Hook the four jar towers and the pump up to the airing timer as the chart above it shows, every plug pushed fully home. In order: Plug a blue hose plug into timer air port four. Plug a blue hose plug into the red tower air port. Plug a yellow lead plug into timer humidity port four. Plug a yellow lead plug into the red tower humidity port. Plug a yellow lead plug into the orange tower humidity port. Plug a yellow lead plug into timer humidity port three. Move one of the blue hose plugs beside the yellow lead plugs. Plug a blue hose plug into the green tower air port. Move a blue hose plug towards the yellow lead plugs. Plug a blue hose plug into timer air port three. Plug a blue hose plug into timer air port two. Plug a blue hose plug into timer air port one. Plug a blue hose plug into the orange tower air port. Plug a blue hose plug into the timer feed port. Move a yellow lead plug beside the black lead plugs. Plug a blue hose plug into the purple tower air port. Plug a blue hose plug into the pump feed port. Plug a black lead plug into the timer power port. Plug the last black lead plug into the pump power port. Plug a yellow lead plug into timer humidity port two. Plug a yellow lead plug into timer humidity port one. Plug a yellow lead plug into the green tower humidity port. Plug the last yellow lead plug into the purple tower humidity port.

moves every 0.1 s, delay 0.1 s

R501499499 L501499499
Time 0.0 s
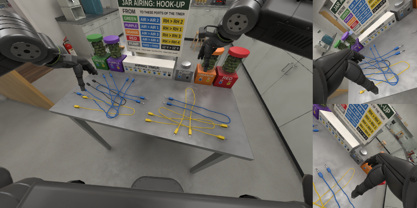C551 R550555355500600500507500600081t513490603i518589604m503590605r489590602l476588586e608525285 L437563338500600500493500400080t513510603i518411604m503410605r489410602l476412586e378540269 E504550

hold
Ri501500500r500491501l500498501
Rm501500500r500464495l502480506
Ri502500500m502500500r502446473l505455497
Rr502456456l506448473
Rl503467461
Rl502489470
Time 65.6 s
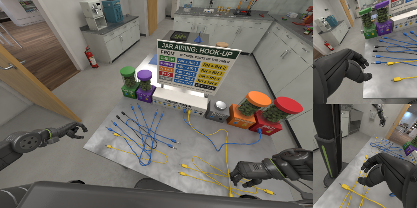C551 R586632260488593464405500531021t512523604i520556605m506556605r492534556l482533550e622523249 L407628312537593501502501400021t513478605i520444606m505444605r492466556l482467550e374562219 E504550

hold
hold
hold
hold
hold
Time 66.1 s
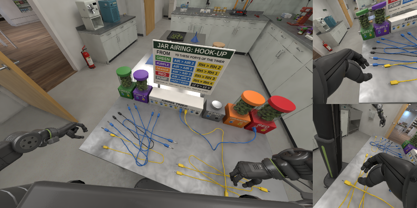C551 R587631259489593464405501531021t512523604i520556605m506556605r492534556l482533550e626523248 L408629312538593501502501400021t513478605i520444606m505444605r492466556l482467550e378562220 E504550

hold
hold
hold
hold
R498512497
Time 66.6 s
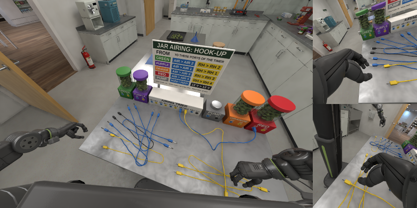C551 R586632260489593464405500531021t512523604i520556605m506556605r492534556l482533550e625523248 L408628312537593501502501400021t513478605i520444606m505444605r492466556l482467550e377562220 E504550

R498525495
R498537491
R498539490
R498529492
hold
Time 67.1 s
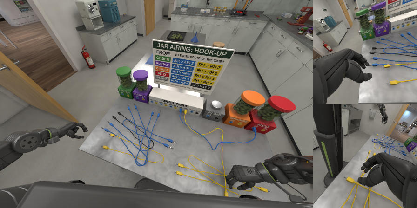C551 R586642257488592464405500531021t512523604i520556605m506556605r492534556l482533550e628532248 L408628312537593501502501400021t513478605i520444606m505444605r492466556l482467550e377562220 E504550

hold
hold
R500500499
hold
R500502498
R499511495
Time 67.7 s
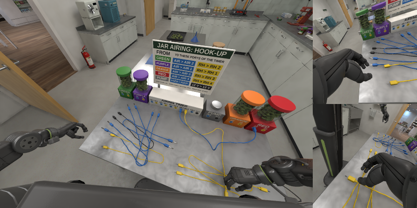C551 R585645257489593464405500531021t512523604i520556605m506556605r492534556l482533550e630537248 L408628312537593501502501400021t513478605i520444606m505444605r492466556l482467550e378562220 E504550

R498522491500501500500
R497530488
R497533486
R497531487501501500500
R497527489e503532475
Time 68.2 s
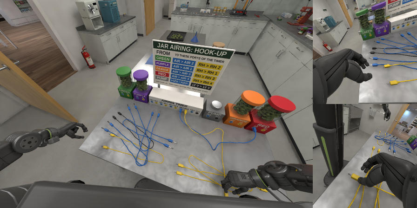C551 R585653253488592464405500532021t512523604i520556605m506556605r492534556l482533550e631545245 L408628312537593501502501400021t513478605i520444606m505444605r492466556l482467550e377562220 E504550

R498518493e503524475
Re502516480
Re501509486
R499501499
Rm499501501e500504491 Le499499500
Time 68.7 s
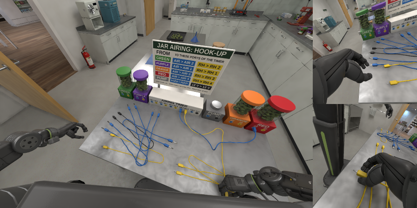C551 R584660251488593465405500532020t512523604i520556605m506556605r492534556l482533550e632554237 L408628312537593501502501400021t513478605i520444606m505444605r492466556l482467550e377562220 E504550

hold
hold
Rm500502501
Rm500503501
hold
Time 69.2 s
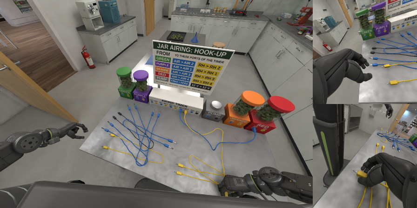C551 R584661251488593465405500533020t512523604i520556605m505555605r492534556l482533550e632556235 L408629312537593501502501400021t513478605i520444606m505444605r492466556l482467550e378562220 E504550

hold
Re500504492
Rm500504502
hold
hold
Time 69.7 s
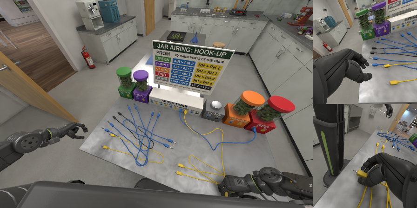C551 R584661251488593465406500533021t512523604i520556605m505556605r492534556l482533550e632556234 L408629312537593501502501400021t513478605i520444606m505444605r492466556l482467550e378562220 E504550

Re499503496
hold
Re499502498
Rt500505500i500496500m500497501e499501498
Rm500496500e499501499
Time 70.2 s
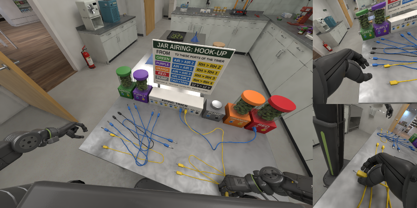C551 R584659251488593465405500533020t512523604i520556605m505555605r492534556l482533550e632555232 L408628312537593501502501400021t513478605i520444606m505444605r492466556l482467550e378562220 E504550

Rt500505500i500496500m500495500e499502499
Rt500505500i500496500m500495500
R501501499t500500499i500495500m500496500
Rt500502499i500499500m499500500
Rt501513496i499496498m499496498r500500499l500500499
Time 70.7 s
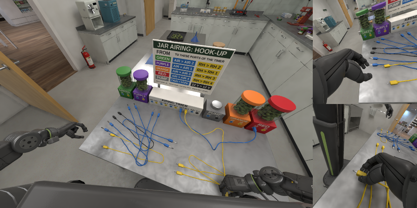C551 R584659251488593465405500532012t512526605i520550606m505550605r492534556l482533550e632556232 L408628312537593501502501400021t513478605i520444606m505444605r492466556l482467550e378562220 E504550

Rt503525490i498492496m499491495r500500497l500500498
Rt504530486i498487494m500487493
Rt503527487i498486494m500487494l501500498
Rr500500498l501500498
Rt502519492i499490496m498491496r500500498
